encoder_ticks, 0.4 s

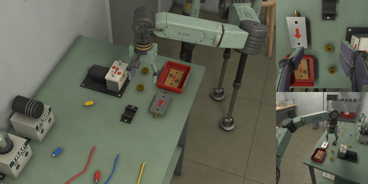R joints 0 108 77 90 72 102 -71, 580 -384 115, 0 0 -100, -38 -93 0, 72. Torso joints 588. Base. Camera 1483 -398 1057, -66 0 -75, 1 100 -2
2043,3278,2930,3069,2864,3207,1239,72,588,0,0,2048

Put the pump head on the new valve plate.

1939,3223,2938,3133,2909,3188,1294,72,588,0,0,2048
